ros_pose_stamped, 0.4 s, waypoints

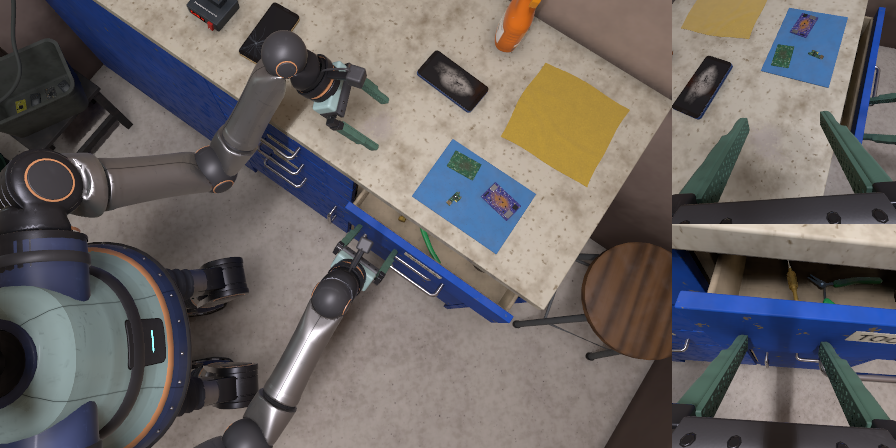R 546 133 53, 48 48 -74, 70 -71 0, 80. L 566 321 248, 62 -24 -75, -38 -93 -2, 80. Camera 439 -12 1061, 3 19 -98, 99 -16 0
right_pose: {position: {x: 0.5456, y: 0.1326, z: 0.0530}, orientation: {x: -0.862, y: -0.354, z: -0.335, w: 0.139}}
right_gripper: {position: 0.0799}
left_pose: {position: {x: 0.5658, y: 0.3209, z: 0.2478}, orientation: {x: 0.916, y: -0.182, z: 0.352, w: 0.060}}
left_gripper: {position: 0.0800}

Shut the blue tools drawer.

right_pose: {position: {x: 0.5882, y: 0.1744, z: 0.0534}, orientation: {x: -0.856, y: -0.351, z: -0.351, w: 0.147}}
right_gripper: {position: 0.0800}
left_pose: {position: {x: 0.5662, y: 0.3203, z: 0.2470}, orientation: {x: 0.917, y: -0.182, z: 0.351, w: 0.060}}
